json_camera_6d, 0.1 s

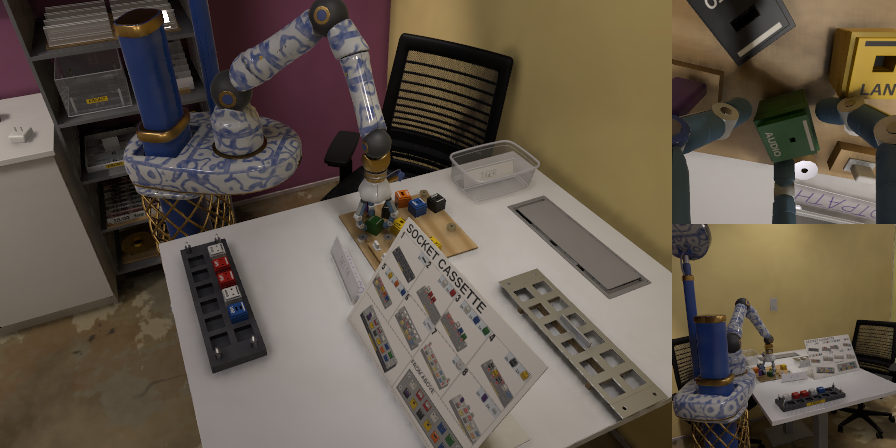R 107 -9 1445, 2 77 64, 11 63 -77, 54, tips 0 -35 147, 30 17 147, -30 18 147. Base. Camera 962, -2 -77 -64
{"arm": {"position": [0.107, -0.009, 1.445], "rotation": [0.993, -0.090, 0.073, 0.114, 0.633, -0.766], "gripper": 0.054, "thumb": [0.000, -0.035, 0.147], "index": [0.030, 0.017, 0.147], "middle": [-0.030, 0.018, 0.147]}, "base": [0.000, 0.000, 0.000]}

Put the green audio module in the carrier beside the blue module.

{"arm": {"position": [0.108, -0.010, 1.445], "rotation": [0.989, -0.108, 0.097, 0.144, 0.631, -0.763], "gripper": 0.054, "thumb": [0.000, -0.035, 0.147], "index": [0.030, 0.018, 0.146], "middle": [-0.030, 0.017, 0.147]}, "base": [0.000, 0.000, 0.000]}
